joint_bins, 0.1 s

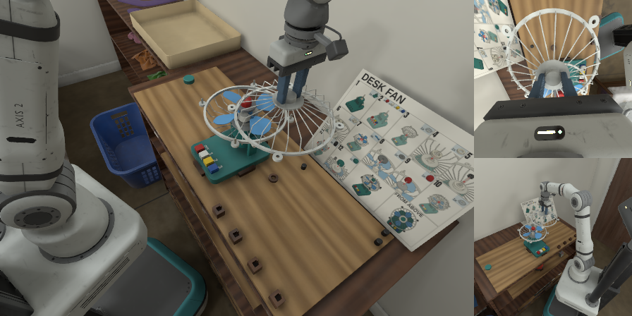R joints 32 18 89 0 73 81, 506 -277 323, 0 -1 -100, -92 39 0, 32. Torso joints 475. Base. Camera 54 -438 674, 53 34 -78, 57 -82 3

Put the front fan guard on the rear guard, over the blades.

120 126 131 128 127 136 1 128 128 128 128
